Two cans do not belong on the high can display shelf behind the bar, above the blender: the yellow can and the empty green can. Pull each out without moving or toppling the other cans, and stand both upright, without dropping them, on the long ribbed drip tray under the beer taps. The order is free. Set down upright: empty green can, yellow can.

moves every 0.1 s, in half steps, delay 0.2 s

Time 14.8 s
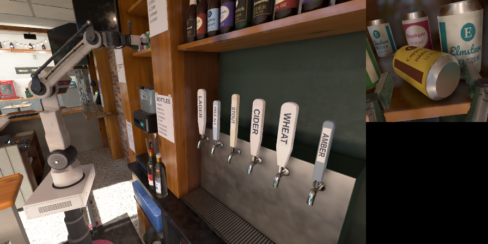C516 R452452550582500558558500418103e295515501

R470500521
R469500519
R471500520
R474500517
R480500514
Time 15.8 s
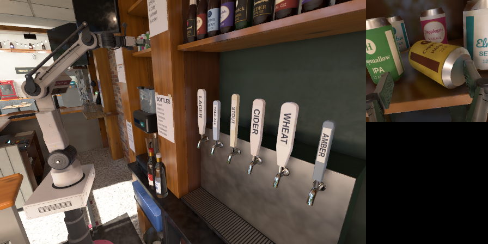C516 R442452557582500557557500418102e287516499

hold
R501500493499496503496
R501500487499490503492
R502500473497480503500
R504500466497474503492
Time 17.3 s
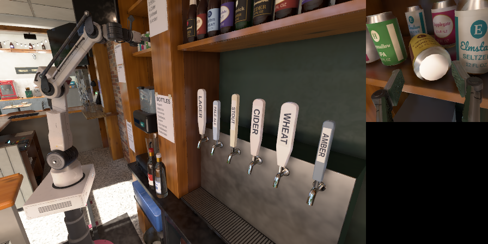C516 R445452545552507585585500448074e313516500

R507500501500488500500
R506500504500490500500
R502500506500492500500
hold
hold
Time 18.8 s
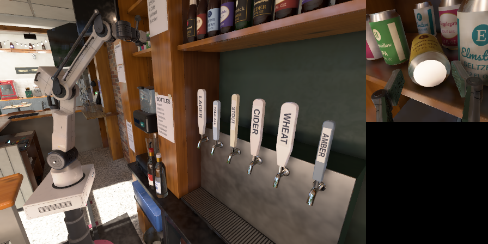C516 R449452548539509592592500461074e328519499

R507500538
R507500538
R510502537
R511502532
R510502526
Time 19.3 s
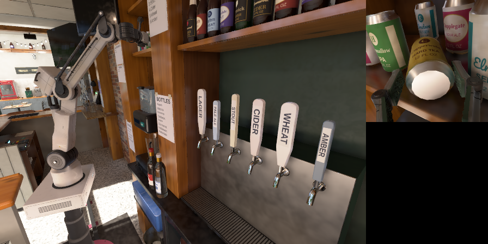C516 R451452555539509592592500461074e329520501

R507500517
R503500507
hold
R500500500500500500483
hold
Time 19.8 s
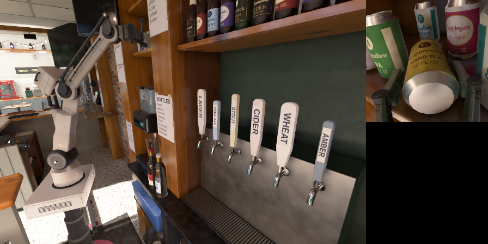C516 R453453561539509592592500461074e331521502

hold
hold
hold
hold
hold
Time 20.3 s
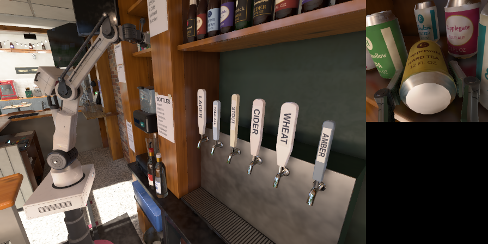C516 R453453561539509592592500461065e331521502

R498496501
R498492501
R497488497
R498488494
hold
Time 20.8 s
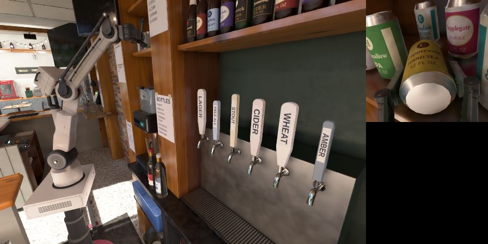C516 R453452561539509592592500461065e332521502

hold
R499496498
R499496498502500499500
hold
R500498500
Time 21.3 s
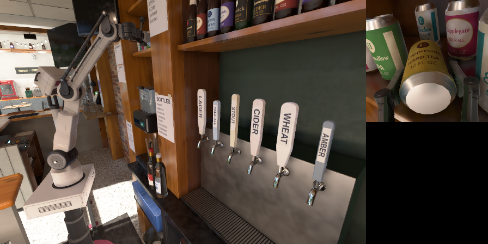C516 R453451560539509592592500461065e334521502

R495498493
R488498481500504500500
R476496462500508500500
R463494446500514500500
R452494435500518500500
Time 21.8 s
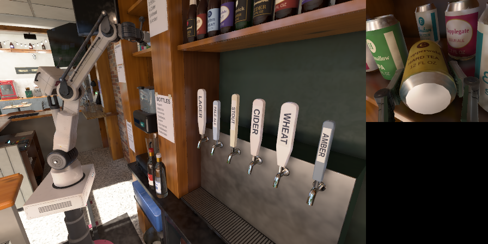C516 R452451559539509592592500461065e333521502

R446496429500524500500
R434498421500530500500
R419498412500538500500
R411500406500542500500
R412506410500544500500
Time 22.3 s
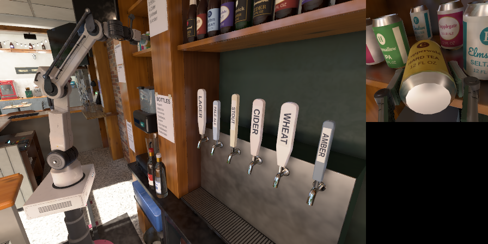C516 R443450546551509585586501449065e312516500

R427526419500544500500
R443554432500542500500
R453584441500542500500
R461608451500540500500
R466626458498536501500
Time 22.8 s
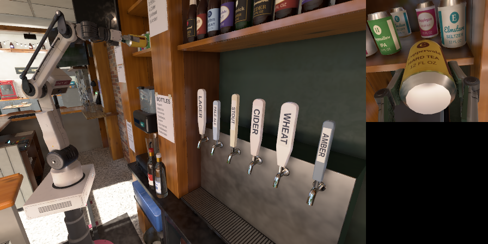C516 R427454528574509566566501425065e280516504

R473636464498532501500
R477642470498526501500
R481644475498522501500
R487644479500518500500
R492644480500516500500
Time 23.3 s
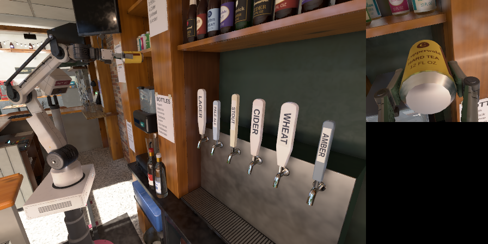C516 R420479519589509546546500411065e252525508

R496644480501516502500
R499644481499514503500
R503644481499514503500
R507642480498514501500
R513642478500514500500
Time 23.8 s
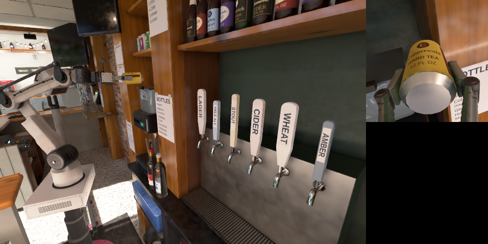C516 R419510515593509534535501406065e237533509

R516642474500514500500
R519640473501514502500
R524640469499514503500
R529638465499516503500
R534636461499516503500
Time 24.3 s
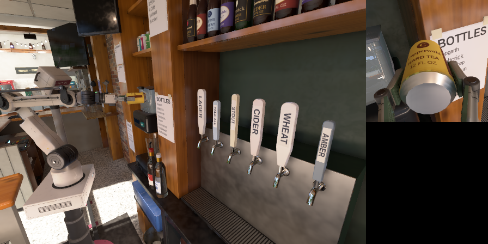C516 R421537511596508526526500404065e234535508

R536632455499518503500
R542628449501518502500
R545624441501520502500
R553618434501520502500
R558610425499520503500
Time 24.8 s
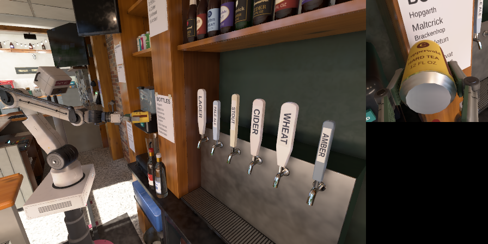C516 R428568502599509514514500401065e246528507

R562602417499520503500
R567594409499518503500
R570584401499518503500
R574572395500514500500
R577560392500512500500
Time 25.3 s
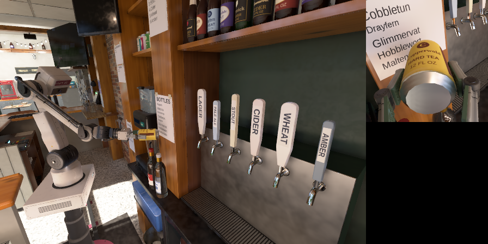C516 R441591487600509500500500400065e278517505

R580550388500510500500
R581540386
R586534386501502502500
R589530389501496502500
R594534396500490500500
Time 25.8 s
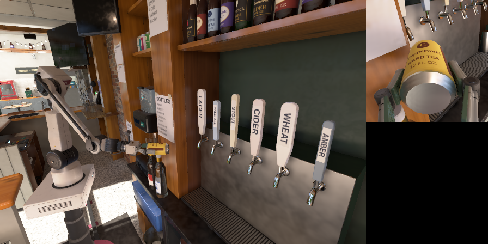C516 R457604465599509492492500400065e312516497

R598540405500486500500
R602554421500484500500
R603570439500482500500
R600586460500484500500
R595602479500488500500
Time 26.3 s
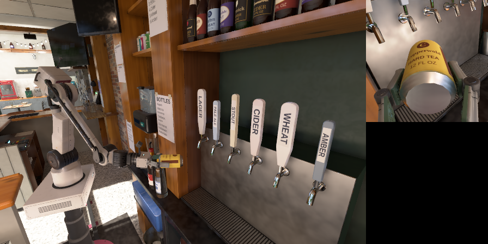C516 R475611445599510498498501400065e336524483

R587612496498492501500
R577620510
R571624517
R565626523
R561628523500502500500
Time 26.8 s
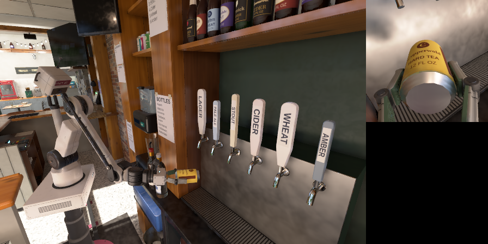C516 R497633439599510508508500400065e361541470

R556630523500506500500
R549628521
R543624517501506502500
R533610513
R523596508
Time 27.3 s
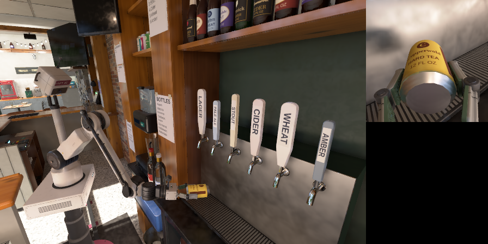C516 R509657443599510506506500400065e381562467

R514576503
R507558501
R503542501
R501528502
R500516500
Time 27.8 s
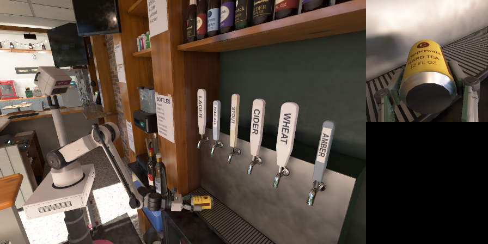C516 R515680445599511504504500400065e391578466

R500508500
hold
hold
R500504500498500501519
hold
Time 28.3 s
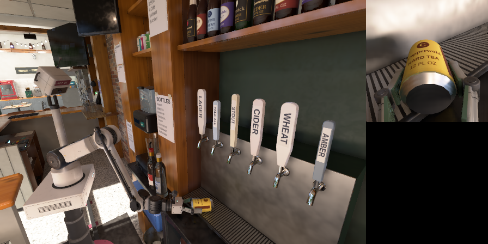C516 R515683446599510504504501400065e393582466

hold
hold
hold
hold
R500498500499500503500
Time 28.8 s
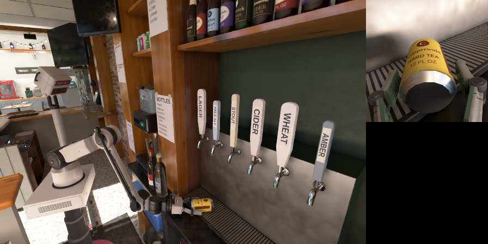C516 R515684446599511504504500400084e393582466

R502500499499500509500
R504500500499500520500
R506500500499500530500
R507500501499500539500
R506500500498500544500
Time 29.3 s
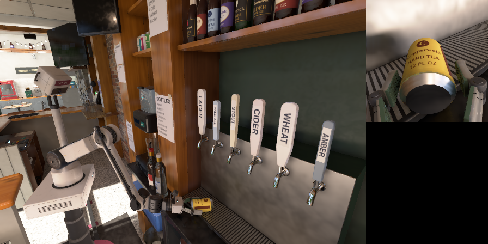C516 R515684446599515504504500400084e392580466

R506502500500500548500
R506502498500500548500
R506502498498502550500
R506502498498502548500
R506502500498500548500
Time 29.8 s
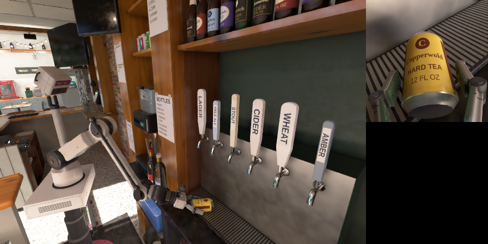C516 R517684446590544505505500400084e387569470

R506502500498500548500
R506502500498500548500
R506502498498500548500
R504502499498500548500
R504502499498500548500
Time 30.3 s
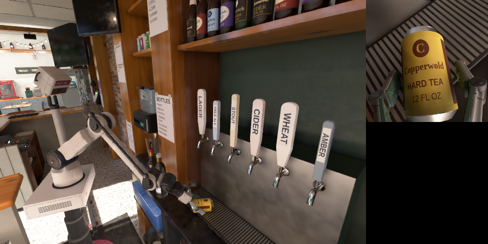C516 R518685446569572504505500400084e385564473

R504502500498500548500
R507502501498500548500
R506502500498500548500
R506502500498500548500
R504500500497500546500
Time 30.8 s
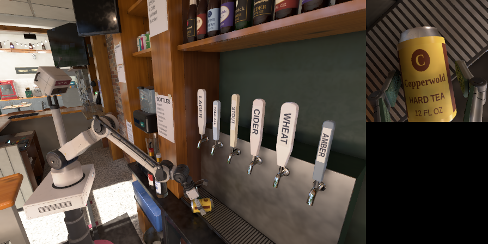C516 R520685446541591503505500400084e389569475

R504500500496500545500
R503500501497500540500
R502500499497500531500
R500500500500500522500
hold
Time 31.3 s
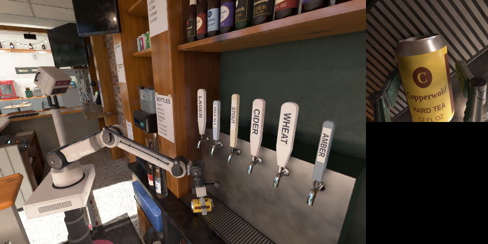C516 R521685446509600500505500400084e398586476

hold
hold
hold
R500500500500500500474
hold
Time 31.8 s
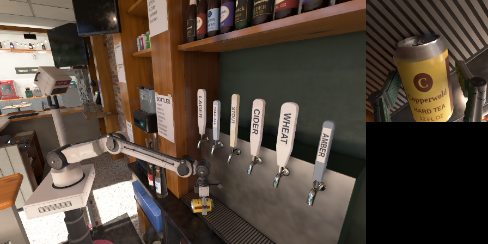C516 R521685446499600500505500400084e401594476

hold
hold
hold
hold
R500500500500500500493
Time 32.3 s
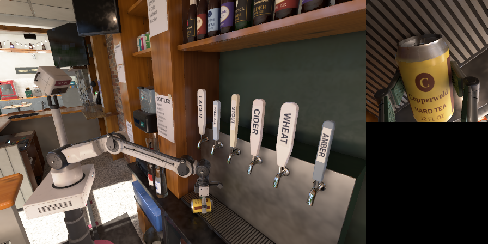C516 R521685446499600500505500400064e401594476

R500494500500500500504
R500490500
R497484499
R496482500
R496486500
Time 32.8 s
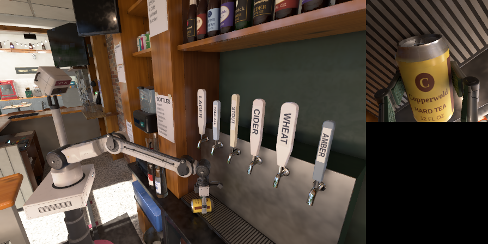C516 R521685446499600500505500400063e401594476

R496490500
hold
hold
R500496500
hold
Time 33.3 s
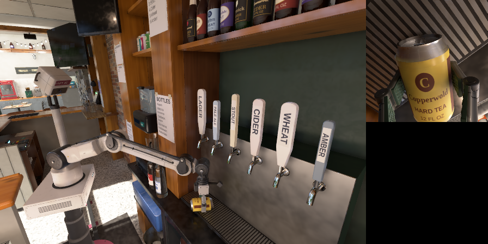C516 R520683446499600500505500400063e400592476

hold
hold
R502492499500500494500
R501486497499500487500
R504476494501500476500
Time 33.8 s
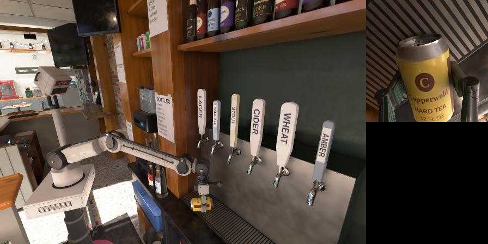C516 R520683446499600500505500400063e400592476

R505470491502498467500
R509464486501498461500
R514462481502498456500
R518464480503500454500
R522466478503500454500
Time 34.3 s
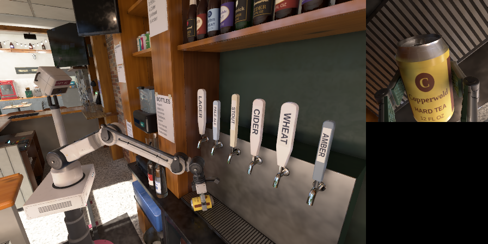C516 R521679444516599501506500400063e394579475

R525468475503500454500
R528470474503500454500
R530474473502500452500
R532476472502500452500
R533478470502500452500
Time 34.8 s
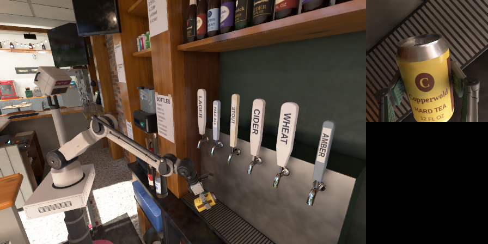C516 R526672440547588503506500400063e387567473

R536480471503498454500
R536482471503498454500
R536484473503500454500
R535486473502500452500
R535490475502500452500
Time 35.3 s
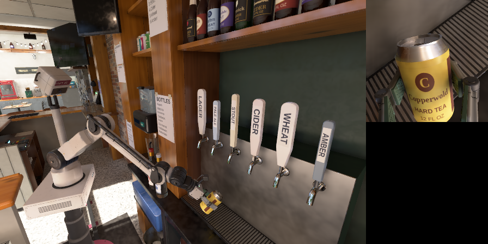C516 R533668434574567505507500400063e385566469

R533492476503500454500
R532494477503500454500
R529496480503500454500
R527498483502500452500
R525502486503500454500
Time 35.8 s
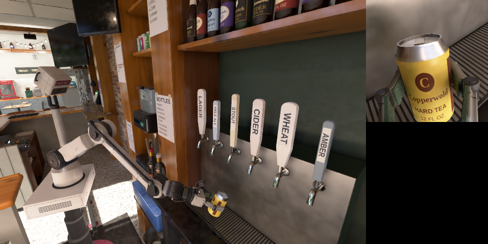C516 R541666429592539507507500400063e388574464

R521506487504500455500
R517520489502500462500
R512532491501500471500
R508538493
R503536497501500491500
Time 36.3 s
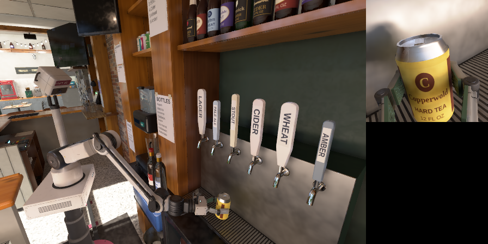C516 R546667426599508507507500400063e394589460

R500528500
R500520500
hold
hold
hold
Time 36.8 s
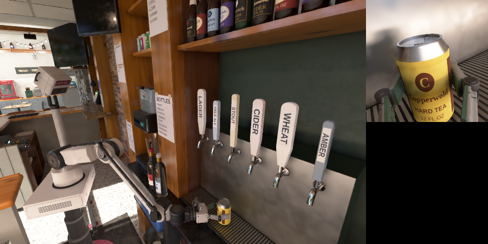C516 R547674425600500507507500400063e396599459

R498500501500500500522
hold
hold
hold
hold
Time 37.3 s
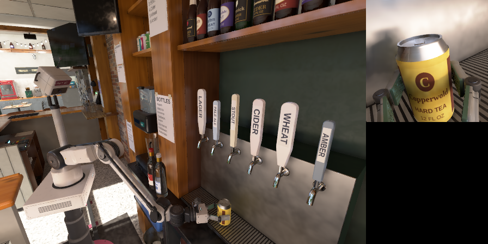C516 R547674425600500507507500400074e397600459

hold
hold
hold
R488490498
R473476498
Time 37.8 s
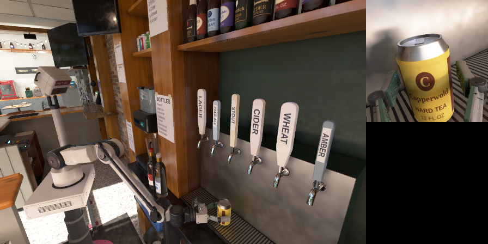C516 R547675425600500507507500400086e397600459

R447454496
R425436496
R407420494500504500500
R396410494500508500500
R390404494500518500500
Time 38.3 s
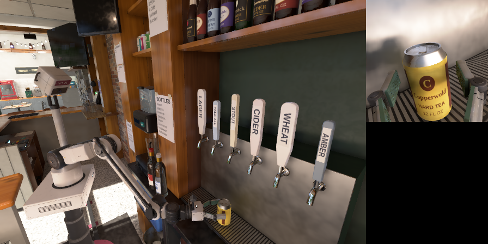C516 R540669424600500507507500400086e393590458

R388402495500526500496
R391400503500532500500
R392400511500534500494
R395398518500532500500
R396398526499530498496
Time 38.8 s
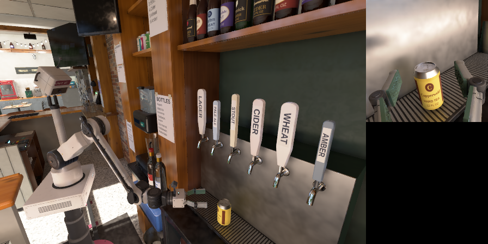C516 R517649423600501494494500400082e380564462

R401396537499526498500
R408400543499524498500
R420410543500518500500
R436424539500514500500
R449436533499510498500
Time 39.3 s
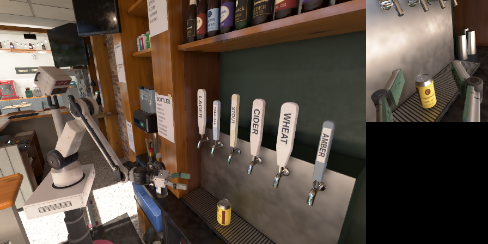C516 R496628429596501474474500404074e362540475

R450434537500508500500
R440420550500508500500
R431404560
R429394569500504500500
R429392571
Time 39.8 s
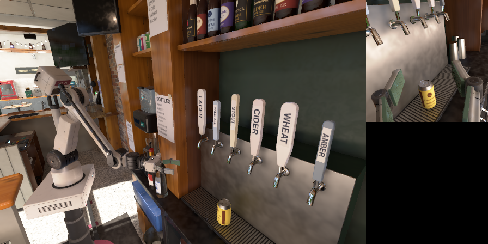C516 R484613437594500466466500406074e346528485

R432390572
R435388574500498500500
R438386576500496500500
R442386577499494498500
R445386578499492498500
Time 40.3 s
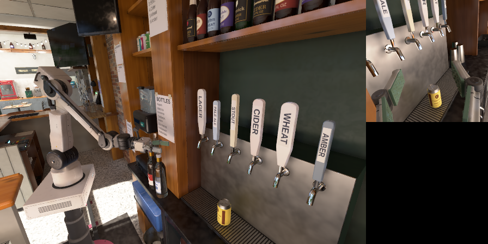C516 R470593450593501464464500407074e316517497

R447384577499490498500
R447384577499488498500
R449382578499486498500
R452380579499484496500
R454378579499484496500
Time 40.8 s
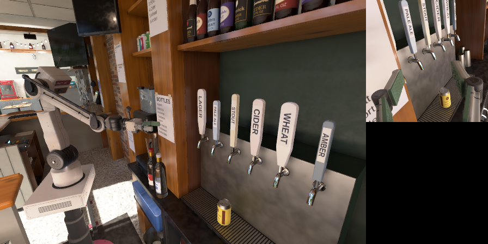C516 R458569465595502468468500405074e284516503

R456378578499482496500
R458378579501482497500
R460378578499480498500
R460376578499478498500
R462374578499478498500
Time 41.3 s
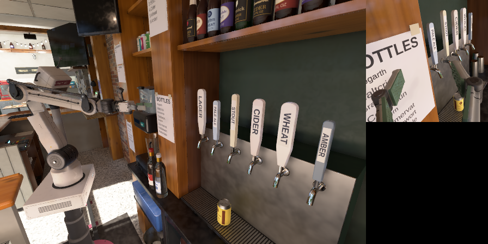C516 R447542483598501480480500402074e261521504

R464374577499476498500
R467374578501476497500
R469384568501478497500
R475406555501480497500
R481428540499484498500
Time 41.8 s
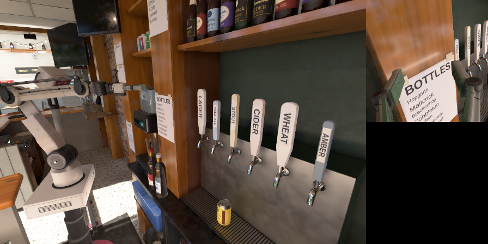C516 R440520498600501493493500400074e249526501

R488442530500486500500
R490448528500488500500
R487440533500488500500
R480418547498482501500
R475396562500478500500
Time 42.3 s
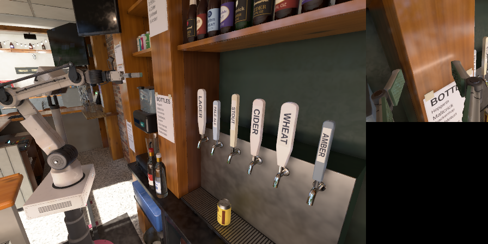C516 R435501509600500506506500400074e248526499

R472380569500474500500
R471374574500472500500
R473372573500470500500
R473372573500470500500
R475370572501468497500
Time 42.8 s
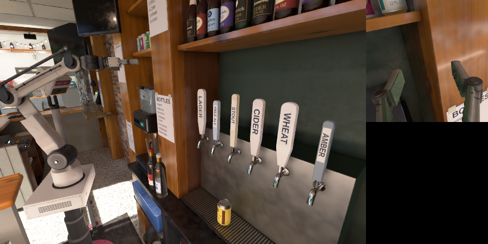C516 R430481520598501520520500402074e252525497

R477370572501468497500
R481374570501468497500
R493388568501472497500
R515414565501478497500
R544444562501484497500
